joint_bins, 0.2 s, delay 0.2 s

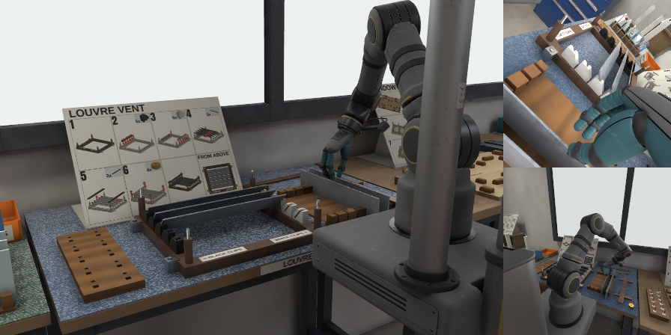R joints 12 34 -19 98 43 77 -140, 429 -86 84, 0 0 -100, 0 100 0, 13, tips 12 27 104, 20 52 105, 5 52 105. Torso joints 522. Base. Camera -467 687 421, 83 -49 -26, -51 -86 -1

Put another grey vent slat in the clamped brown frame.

129 133 130 128 130 124 125 37 128 129 128 128 127 128 128 127 128 128 128 128 128
